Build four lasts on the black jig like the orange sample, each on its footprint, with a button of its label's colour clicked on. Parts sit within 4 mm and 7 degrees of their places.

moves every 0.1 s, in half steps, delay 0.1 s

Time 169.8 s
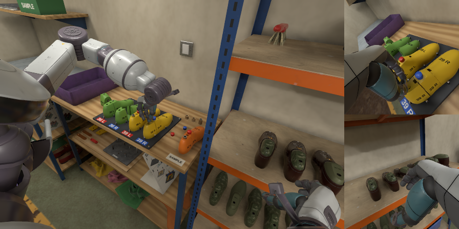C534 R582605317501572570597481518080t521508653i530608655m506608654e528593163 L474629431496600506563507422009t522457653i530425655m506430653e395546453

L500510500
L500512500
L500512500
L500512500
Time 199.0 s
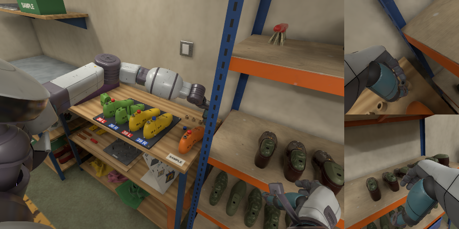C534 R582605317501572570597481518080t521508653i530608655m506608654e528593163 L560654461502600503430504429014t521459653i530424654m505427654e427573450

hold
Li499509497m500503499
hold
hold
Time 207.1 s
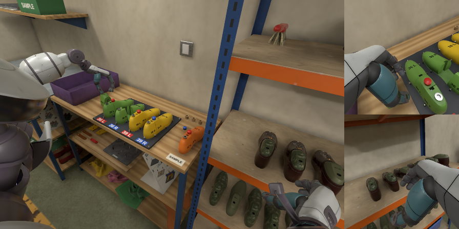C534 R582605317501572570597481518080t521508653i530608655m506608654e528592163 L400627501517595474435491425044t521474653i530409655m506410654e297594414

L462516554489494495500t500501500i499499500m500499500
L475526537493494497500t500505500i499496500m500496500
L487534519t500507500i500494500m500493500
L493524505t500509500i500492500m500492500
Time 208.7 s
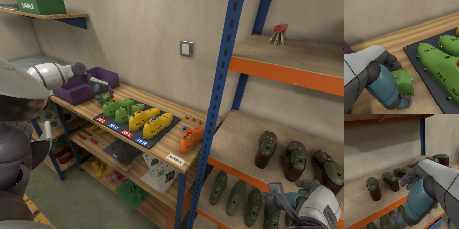C534 R582605317501572569597481518080t521508653i530608655m506608654e528592163 L391652512521592467437487423064t521484653i530399655m506400655e299595416

L500504500
hold
Lt500498500i500502500m500502500
Lt500495500i500505500m500505500
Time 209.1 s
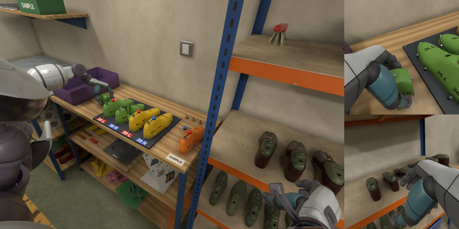C534 R582605317501572570597481518080t521508653i530608655m506608654e528592163 L392654512521592467438487423064t521484653i530400655m506400655e299595416

Li500505500m500505500
Lt500496500i500505500m500505500
Lt500490499i500506499m500503499
Lt502469494i500519496m500509497
Lt505450485i500531492m500516495
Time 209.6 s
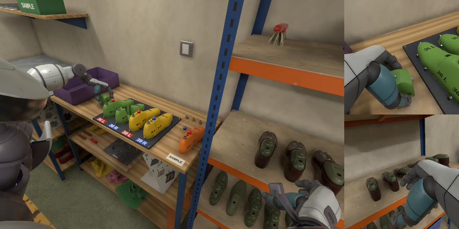C534 R582605317501572570597481518080t521508653i530608655m506608654e528592163 L392654512521592467438487423057t521481653i530404655m506404655e299595416

Lt506446481i500535490m500518495
Lt506445480i500537489m501520494
Lm501521494
Li499537489
hold
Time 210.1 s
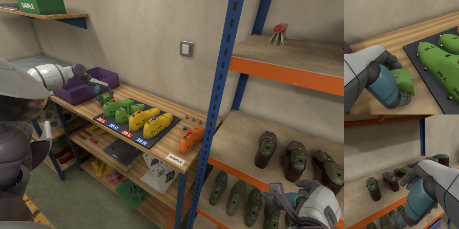C534 R582605317501572570597481518080t521508653i530608655m506608654e528592163 L392654512521592467438487423054t521479653i531405655m507404654e299595417

hold
L500478500
L500454500e499502498
L502422499
L504400495500496500500
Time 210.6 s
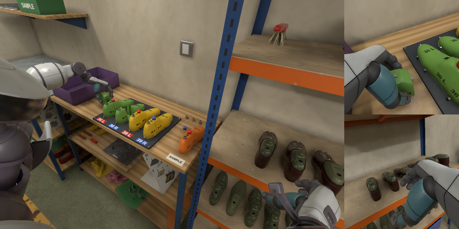C534 R582605317501572570597481518080t521508653i530608655m506608654e528592163 L392650512521592467438487423054t521479653i530405655m506404654e299595416

L516386484500484500500e494494495
L527392472500468500500e489500488
L542416459500454500500
L550444450500444500500
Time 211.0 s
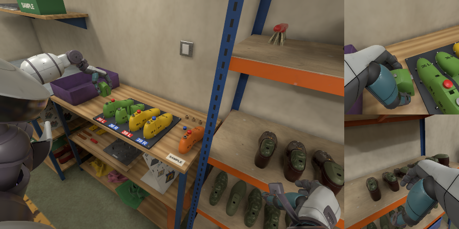C534 R582606317501572570597481518080t521508653i530608655m506608654e528592163 L395629509525592470447487416054t521479653i530405655m506404654e297594415

L555472447500440500500e486494483
L557484445499438498500e491494491
L558494447499438498500e501490504
L557500445499438498500e514484520
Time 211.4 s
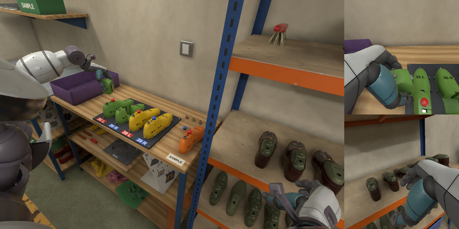C534 R582605317501572570597481518080t521508653i530608655m506608654e528592163 L406621500534592483485488402054t521479653i530405655m506404654e294593411

L560498446499438498500e527484535
L561498445500438500500e541474552
L561500445498438501500e556468566
L561504445498440501500e575468577
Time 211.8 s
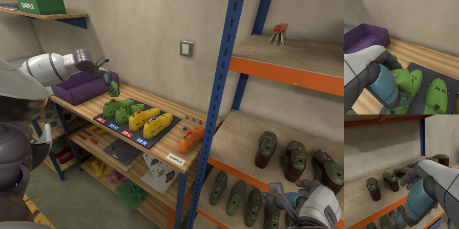C534 R582605317501572570597481518080t521508653i530608655m506608654e528592163 L417620489539592500528488405054t521479653i530405655m506404654e299589417

L563500446498440501500
L561502448498440501500
L558512450497442502500
L554520455497448502500t507445480
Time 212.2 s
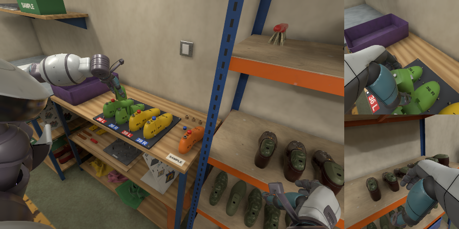C534 R582605317501572569597481518080t521508653i530608655m506608654e528592163 L431621478536591519569488429054t521479653i530405655m506404654e320580436

L535530470497464502500
L517532486497482502500
L502522496
L499508498
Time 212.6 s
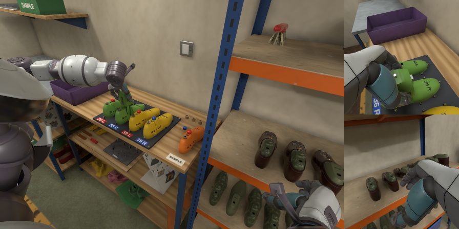C534 R583606317501572569597481518080t521508653i530608655m506608654e528592163 L437626473530592526583488445054t521479653i530405655m506404654e330577443

hold
hold
hold
L501504502499500498500
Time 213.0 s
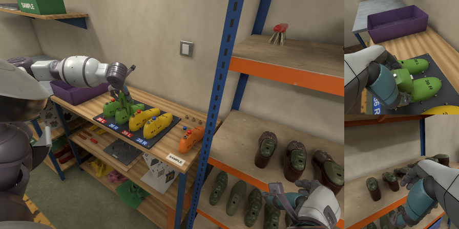C534 R582605317501572570597481518080t521508653i530608655m506608654e528592163 L437627472530592525583488445054t521479653i530405655m506404654e330577443

L500508500
L498510501499500498500
L500508500499500498500
L500510500
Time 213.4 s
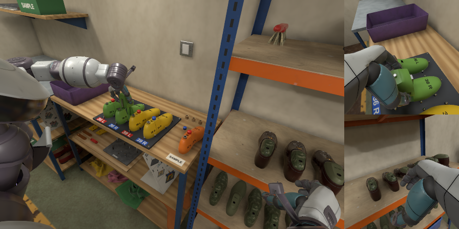C534 R582605317501572570597481518080t521508653i530608655m506608654e528592163 L437629473531592525583487445054t521479653i530405655m506404654e330577443

L500510500
L499510498
L499510498
L499510498
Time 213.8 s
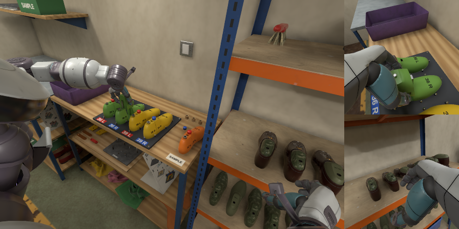C534 R582605317501572570597481518080t521508653i530608655m506608654e528592163 L437631473531592524583486445054t521479653i530405655m506404654e330577442

L500508500
L500508500
L500508500t508445479
L499506498
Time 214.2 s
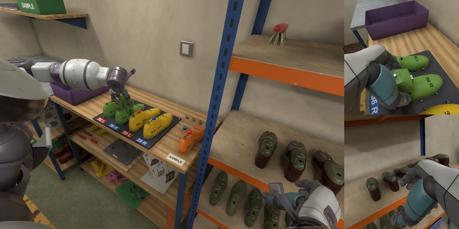C534 R582605317501572570597481518080t521508653i530608655m506608654e528592163 L437633473531592524583486445054t521479653i530405655m506404654e330577442

hold
hold
hold
L500514500
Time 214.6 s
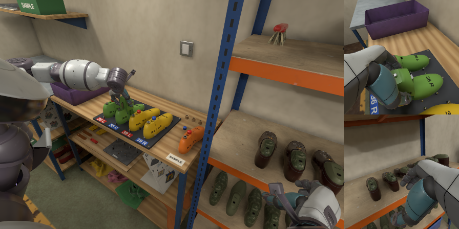C534 R582605317501572570597481518080t521508653i530608655m506608654e528592163 L437634472531592524583486445054t523479653i530405655m506405654e330578442

L500528500
L500536500
L501536502
L500538500
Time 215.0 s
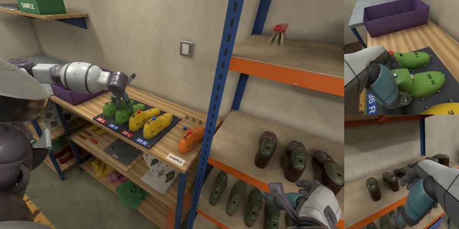C534 R582605317501572570597481518080t521508653i530608655m506608654e528592163 L437639472531592524583486445054t523479653i530405655m506405654e330578443

L498538501
L498536501
L500534500
L500526500
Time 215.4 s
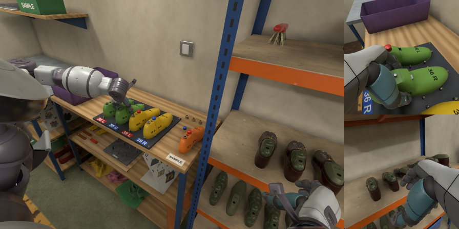C534 R582605317501572570597481518080t521508653i530608655m506608654e528592163 L437648472531592524583486445054t523479653i530405655m506405654e331579443

L500520500
hold
hold
hold
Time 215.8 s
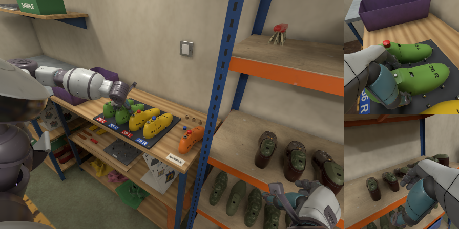C534 R582605317501572570597481518080t521508653i530608655m506608654e528592163 L437651472531592524583486445054t523479653i530405655m506405654e331579443

L498504501t503457487i499529493m500515496
Lt501485498i499510499m500505499
L498504501t500501500i500499500m500499500
hold
Lt500499500i500499500m500499500
L500498500t500499500i500499500m500499500
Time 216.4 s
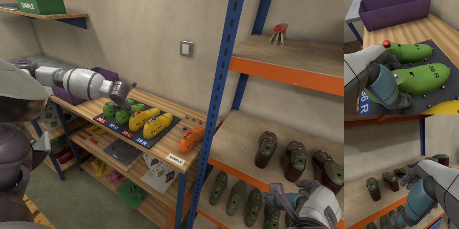C534 R582605317501572570597481518080t521508653i530608655m506608654e528592163 L436651473531592524583486445058t523482653i530403655m506404654e331579443

L500478500t500501500i500497500m500497500
L500452500t500505499i500493500m500493500
L504418499500502500500t499504500i500494500
L514398495498506501500t498498500i500503500m500502500
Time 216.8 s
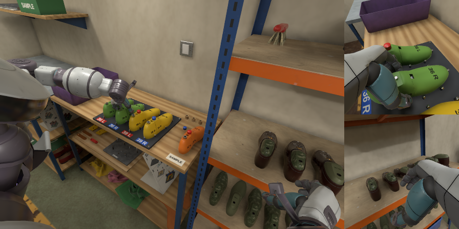C534 R582605317501572570597481518080t521508653i530608655m506608654e528592163 L436647473531592524583486445064t523484653i530400655m506400654e330579443

L540392491496518505500t499486499i499509499m500506499
L571404487496530508500t499498500i500501500m500501500
Re501500502 L603436484494540512500t500499500i500499500m500501500e582468538
L624466479493548515500t500500501i500502500m500504500e599462541
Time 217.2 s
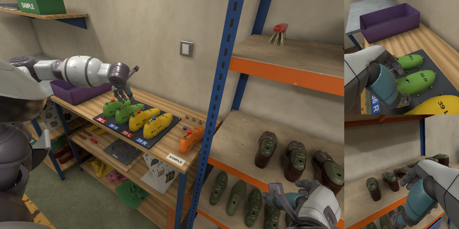C534 R582605317501572570597481518080t521508653i530608655m506608654e528592163 L444626471531593519576487437055t521478653i530403654m506402654e335576445

L637484475494554516500t500497500i500505500e612458539
L639494471495556518500t500496500i500505500m500504500
L633500470497554517500t500496500i500505500m499504501
L633502470499554516500t500496500i500505500m499504500
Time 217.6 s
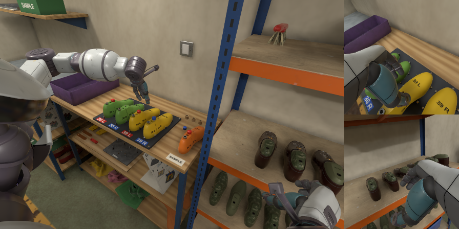C534 R582605317501572569597481518080t521508653i530608655m506608654e528592163 L469621465524597505551492414052t521477653i530406654m506405654e356568453

L634502472500554514500t500496500i500505500m500505500e612472514
L636500471503554515500t500495499m500502499e613470509
L636500471505554514500t502479495i500513497m500507498e616474502
L632508469505552514500t500499500i500502500m500502500e615486497
